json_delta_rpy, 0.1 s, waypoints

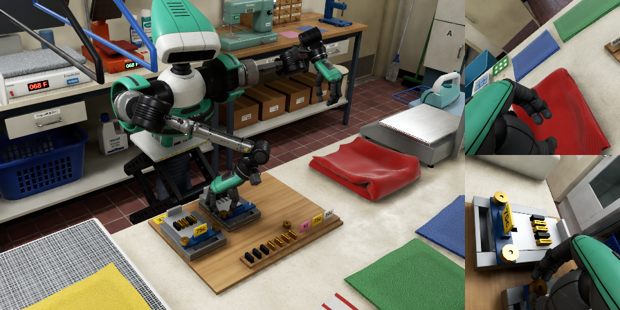R 534 -212 64, 0 -1 -100, -68 -73 0, 19, tips 15 26 125, 24 57 126, 6 63 125, -10 43 56, -22 42 51. L 482 304 264, 1 0 -100, -100 0 -1, 24, tips 15 -28 124, 24 -66 125, 7 -66 125, -10 -40 66, -22 -39 60. Base. Camera 1347 -924 870, -64 59 -49, 67 74 2

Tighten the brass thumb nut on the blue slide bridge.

{"right": {"position": {"x": -0.9, "y": 0.9, "z": 5.6}, "rotation": {"roll": 0.1, "pitch": 0.1, "yaw": 0.1}, "grip": 0.25, "thumb": {"thumb_x": 0.0, "thumb_y": -3.0, "thumb_z": 0.0}, "index": {"index_x": 0.0, "index_y": 4.0, "index_z": 0.0}, "middle": {"middle_x": 0.0, "middle_y": 4.0, "middle_z": 0.0}, "ring": {"ring_x": -0.3, "ring_y": -0.6, "ring_z": 0.5}, "little": {"little_x": 0.4, "little_y": 0.1, "little_z": 0.1}}, "left": {"position": {"x": -0.5, "y": -0.3, "z": -0.2}, "thumb": {"thumb_x": -0.1, "thumb_y": 0.5, "thumb_z": 0.0}, "index": {"index_x": -0.3, "index_y": -0.6, "index_z": 0.0}, "ring": {"ring_x": -0.1, "ring_y": 0.0, "ring_z": -0.1}, "little": {"little_x": 0.3, "little_y": 0.0, "little_z": 0.1}}, "base": {"forward": 0.1, "left": 0.1, "turn_left": 0.0}}
